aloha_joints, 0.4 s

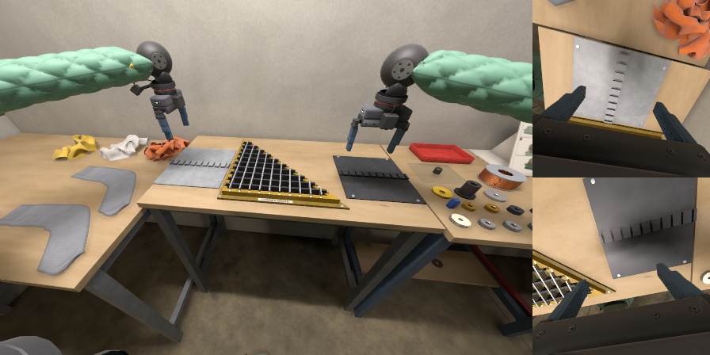R joints 106 57 -90 119 103 -97 63, 653 -251 146, 1 0 -100, 0 -100 0, 110. L joints 116 63 -104 108 -77 95 -46, 716 392 148, 0 0 -100, 100 0 0, 110. Torso joints 489. Base. Head 6 39. Camera 146 10 415, 77 8 -63, 11 -99 0
[2.020, 1.104, -1.810, 1.879, -1.336, 1.658, -0.804, 1.00, 1.850, 0.990, -1.568, 2.072, 1.806, -1.699, 1.098, 1.00, 0.489, 0.000, 0.000, 0.000, 0.108, 0.673]

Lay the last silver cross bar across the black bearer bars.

done
